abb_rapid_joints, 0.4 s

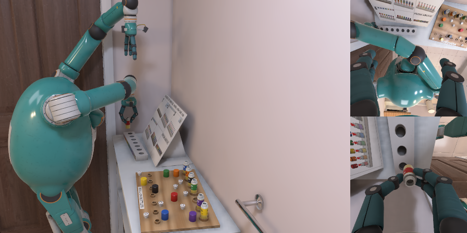R joints 109 -10 -78 45 -78 87 75, 363 240 114, -7 -1 -100, -100 -2 7, 16, tips 0 -17 145, 12 17 147, -12 15 146. L joints 148 37 -84 62 -42 114 -24, 339 -3 528, 0 0 -100, 0 -100 0, 126, tips 0 75 145, 12 -74 147, -12 -74 147. Torso joints 487. Base. Camera 30 -1487 723, 32 89 -32, 94 -33 3
T_ROB_R: MoveAbsJ [109.5,-10.1,-78.0,45.2,-77.9,87.3,75.2], vmax, fine, tool0;
T_ROB_R: g_MoveTo 16.1;
T_ROB_R: Set_thumb [0.0,-17.1,145.4];
T_ROB_R: Set_index [11.5,16.9,146.5];
T_ROB_R: Set_middle [-11.5,15.2,146.4];
T_ROB_L: MoveAbsJ [147.5,36.6,-84.2,61.6,-41.9,113.8,-24.1], vmax, fine, tool0;
T_ROB_L: g_MoveTo 126.1;
T_ROB_L: Set_thumb [0.0,75.1,145.4];
T_ROB_L: Set_index [11.5,-74.1,146.5];
T_ROB_L: Set_middle [-11.5,-74.1,146.5];
Set_torso [487.0];
Set_base [0.0,0.0,0.0];

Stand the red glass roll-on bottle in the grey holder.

T_ROB_R: MoveAbsJ [107.5,-13.4,-79.5,40.7,-79.1,85.1,72.7], vmax, fine, tool0;
T_ROB_R: g_MoveTo 1.5;
T_ROB_R: Set_thumb [0.0,-1.3,139.2];
T_ROB_R: Set_index [11.5,4.6,141.7];
T_ROB_R: Set_middle [-11.5,3.6,142.4];
T_ROB_L: MoveAbsJ [147.6,36.6,-84.1,61.7,-41.9,113.7,-24.0], vmax, fine, tool0;
Set_base [-0.2,-0.2,0.0];
